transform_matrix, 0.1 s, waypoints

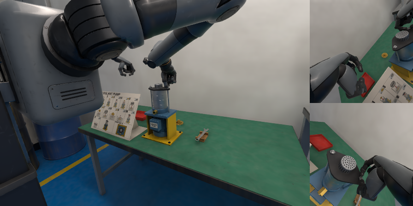R 578 -47 311, 0 -1 -100, 98 20 0, 1, tips 17 33 107, 25 57 108, 6 44 66, -13 41 59. L 553 254 381, 1 0 -100, -97 26 0, 6, tips 17 -30 108, 25 -62 109, 6 -44 75, -13 -40 67. Base. Camera -95 -498 456, 74 61 -27, 62 -78 -8
right matrix: -0.200 0.980 -0.002 0.578 0.980 0.200 -0.012 -0.047 -0.011 -0.004 -1.000 0.311; gripper: 0.001; thumb: 0.017 0.033 0.107; index: 0.025 0.057 0.108; middle: 0.006 0.044 0.066; ring: -0.013 0.041 0.059
left matrix: -0.258 -0.966 0.005 0.553 -0.966 0.258 0.004 0.254 -0.005 -0.004 -1.000 0.381; gripper: 0.006; thumb: 0.017 -0.030 0.108; index: 0.025 -0.062 0.109; middle: 0.006 -0.044 0.075; ring: -0.013 -0.040 0.067
base: 0.000 0.000 0.000

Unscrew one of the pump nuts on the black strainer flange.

right matrix: -0.584 0.811 0.003 0.581 0.811 0.584 -0.008 -0.047 -0.008 -0.002 -1.000 0.309; gripper: 0.000; thumb: 0.018 0.039 0.105; index: 0.025 0.051 0.105; middle: 0.006 0.044 0.065; ring: -0.013 0.042 0.058
left matrix: -0.257 -0.966 0.008 0.554 -0.966 0.257 0.004 0.254 -0.006 -0.007 -1.000 0.381; thumb: 0.017 -0.031 0.107; index: 0.025 -0.063 0.109; middle: 0.006 -0.043 0.075
base: 0.000 0.000 -0.001
